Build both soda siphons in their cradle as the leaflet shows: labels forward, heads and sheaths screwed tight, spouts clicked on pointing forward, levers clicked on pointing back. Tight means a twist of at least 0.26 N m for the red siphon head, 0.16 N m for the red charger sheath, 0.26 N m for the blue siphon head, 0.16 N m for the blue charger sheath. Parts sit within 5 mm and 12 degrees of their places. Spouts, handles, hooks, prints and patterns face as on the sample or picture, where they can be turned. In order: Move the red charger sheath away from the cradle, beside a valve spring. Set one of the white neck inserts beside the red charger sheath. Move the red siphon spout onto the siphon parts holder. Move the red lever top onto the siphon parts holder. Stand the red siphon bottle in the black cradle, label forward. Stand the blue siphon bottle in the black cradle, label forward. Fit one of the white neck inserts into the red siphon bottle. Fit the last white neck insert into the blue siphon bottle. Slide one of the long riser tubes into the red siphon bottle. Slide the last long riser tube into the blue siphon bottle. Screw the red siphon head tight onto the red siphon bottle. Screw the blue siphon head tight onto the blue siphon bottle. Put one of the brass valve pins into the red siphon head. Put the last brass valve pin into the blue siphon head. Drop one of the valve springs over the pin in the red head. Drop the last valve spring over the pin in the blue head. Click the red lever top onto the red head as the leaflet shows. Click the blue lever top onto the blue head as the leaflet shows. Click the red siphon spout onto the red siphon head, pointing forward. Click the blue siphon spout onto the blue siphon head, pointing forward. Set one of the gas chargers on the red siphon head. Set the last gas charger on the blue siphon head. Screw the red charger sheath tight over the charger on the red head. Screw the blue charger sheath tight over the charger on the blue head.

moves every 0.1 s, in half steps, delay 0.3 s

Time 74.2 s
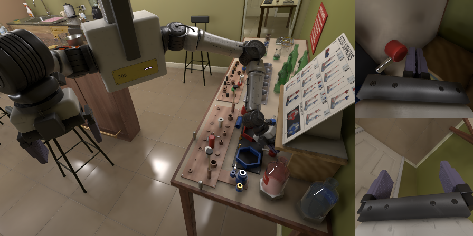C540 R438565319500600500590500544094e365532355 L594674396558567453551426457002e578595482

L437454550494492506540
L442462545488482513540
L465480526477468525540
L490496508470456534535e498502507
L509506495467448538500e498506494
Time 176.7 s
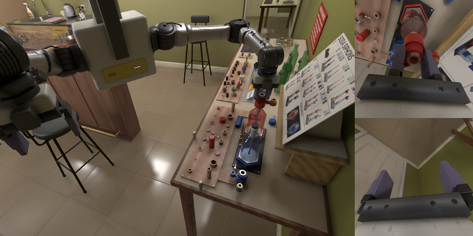C540 R423565325500600500590500544094e351532361 L579624430500600500594500466033e567577511

L501502502500604500500
L502502499502602499500
L502502499502584499500
L500500500500562500500
L498500501500540500500
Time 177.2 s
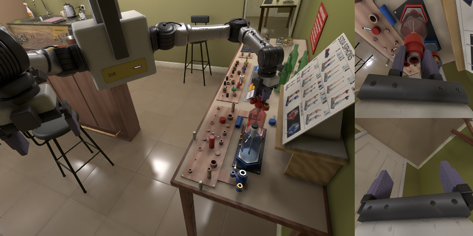C540 R423565325500600500590500544094e351532361 L579624430500600500525500403033e567576511

hold
hold
L500500500500484500490
L500500500500458500500
L500500500500424500500
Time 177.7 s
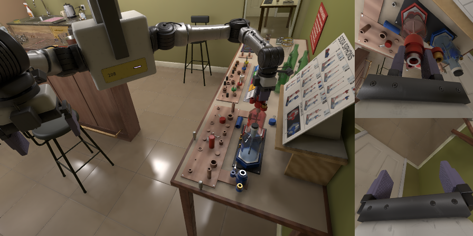C540 R423565325500600500590500544094e351532361 L579624430500600500499500400034e567576511

L500500500500400500500
L500500500500392500500
L499500498500392500500e501492502
L499500498500390500500
L499500498500390500500
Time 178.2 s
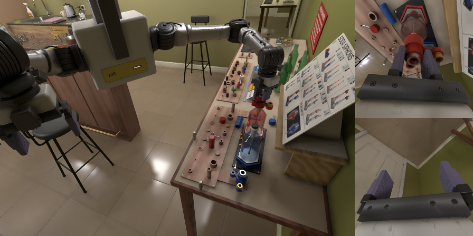C540 R423565325500600500590500544094e351532361 L579624431500600500564500423034e567577511

L500500500500392500500
L502500499500392500500
L502500499500392500500
L500500500500392500500
L500500500499392498500
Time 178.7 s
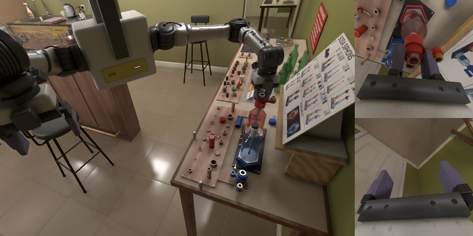C540 R423565325500600500590500544094e351532361 L579624430500600500600500505034e567576511

L500500500500392500500
L502500499500390500500
L502500499500390500500e501494497
L502500499500392500500
L500500500500392500500
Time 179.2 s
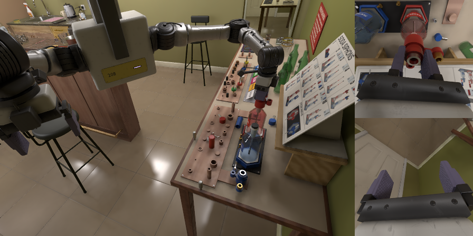C540 R423565325500600500590500544094e351532361 L579624430500600500539500592034e567577511

L500500500502392499500
L500500500500392500500
L501500502500390500500
L501500502500394500500
L500500500500414500500
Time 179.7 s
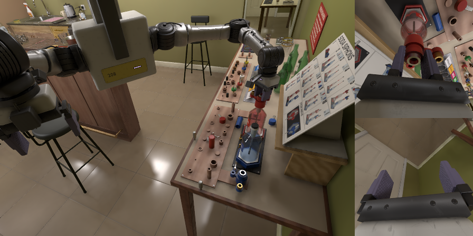C540 R423565325500600500590500544094e351532361 L579624430500600500450500587034e567577511

L500500500502438499510
L500500500500466500500
hold
hold
hold
